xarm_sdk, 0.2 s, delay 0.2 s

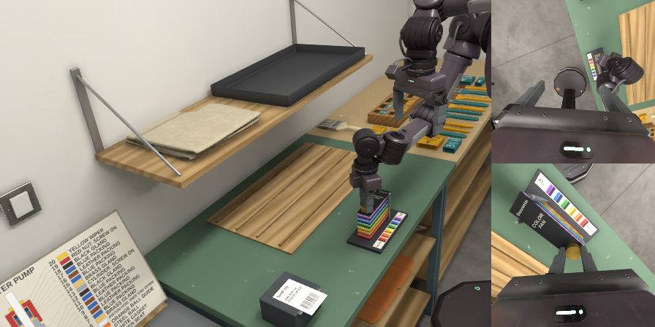R 528 -167 126, 0 0 -100, 31 95 0, 29. L 512 -5 445, 0 0 -100, 0 -100 0, 110. Base. Camera 1275 714 909, -35 -81 -47, -88 45 -13
right.set_servo_cartesian([528.5, -167.0, 126.0, 180.0, -0.1, 162.2])
right.set_gripper_position(223)
left.set_servo_cartesian([511.9, -4.8, 445.3, -179.9, 0.1, -0.1])
left.set_gripper_position(850)
base.move(0.0, 0.0, 0.0)

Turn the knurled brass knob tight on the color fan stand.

right.set_servo_cartesian([528.7, -167.2, 126.2, 180.0, -0.2, 162.7])
right.set_gripper_position(339)
left.set_servo_cartesian([512.1, -5.0, 445.3, -179.9, 0.1, -0.1])
base.move(-0.1, 0.0, 0.0)
